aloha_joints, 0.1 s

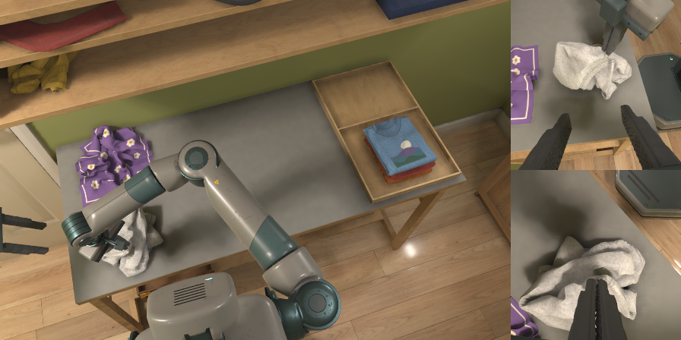R joints 99 -16 -100 90 -87 90 65, 464 192 907, 15 -19 -97, -62 75 -24, 3. L joints 96 77 -91 100 128 -81 -67, 514 392 1000, -3 -61 -79, -100 0 4, 68. Torso joints 652. Base. Camera -104 -49 2191, 47 -15 -87, -31 -95 -1
[1.674, 1.345, -1.587, 1.751, 2.227, -1.418, -1.171, 0.53, 1.733, -0.277, -1.742, 1.563, -1.511, 1.579, 1.130, 0.02, 0.652, 0.000, 0.000, 0.000]

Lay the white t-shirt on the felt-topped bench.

[1.659, 1.359, -1.576, 1.743, 2.285, -1.406, -1.202, 0.53, 1.788, -0.187, -1.645, 1.634, -1.457, 1.590, 0.993, 0.05, 0.652, 0.000, 0.000, 0.000]
